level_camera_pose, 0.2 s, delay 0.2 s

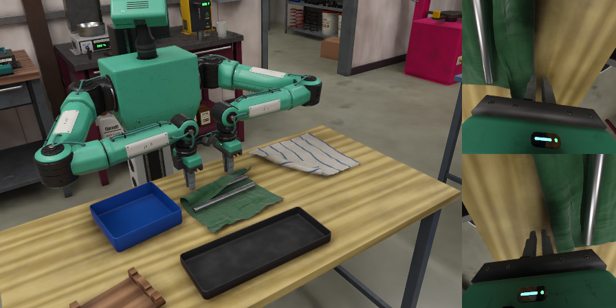R -165 707 1100, 0 100 0, 56 0 -83, 11. L -38 706 1188, 1 100 -1, -56 1 83, 12. Base. Camera 736, -2 48 88, 100 4 0
R459677525500600500556500417011 L490677547501600499444501583012 B500500500

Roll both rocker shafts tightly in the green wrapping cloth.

R459675525501600500556500417011 L490676547501600500444501583012
